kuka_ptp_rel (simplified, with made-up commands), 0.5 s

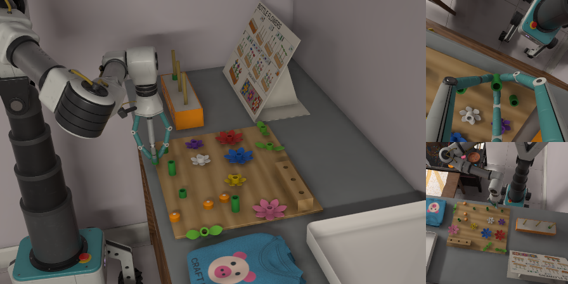R joints 64 54 -96 138 59 -84 -4, 368 -157 838, 0 0 -100, 0 100 0, 15, tips 0 -14 199, 12 7 199, -12 7 199. Torso joints 410. Base. Camera 401 -1555 1709, 8 85 -52, 99 -13 -5

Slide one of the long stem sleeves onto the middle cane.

PTP_REL {A1 8.73, A2 -10.93, A3 6.32, A4 -0.68, A5 13.55, A6 -7.62, A7 7.69}
GRIP(0.6)
SET_middle({middle_x 1.0, middle_y -0.4, middle_z -1.1})
